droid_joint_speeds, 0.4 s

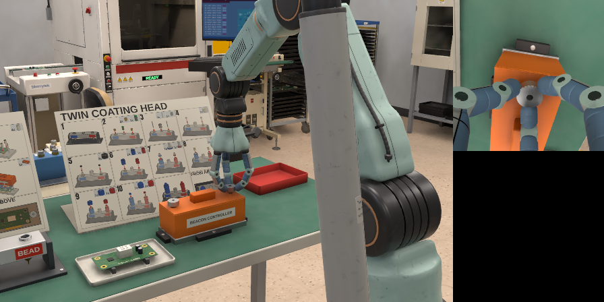R joints 18 16 103 4 52 -165, 434 -141 956, 0 0 -100, -82 57 0, 21, tips 0 -17 146, 18 9 146, -16 10 146. Torso joints 227. Base. Camera -362 715 1394, 66 -70 -29, -73 -69 0

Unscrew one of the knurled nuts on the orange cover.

[0.00, 0.01, 0.00, 0.00, 0.01, 2.18, 0.80, 0.000, -0.013, 0.002, 0.011, 0.007, 0.003, -0.012, 0.007, 0.003, 0.000, 0.000, 0.000, 0.000]
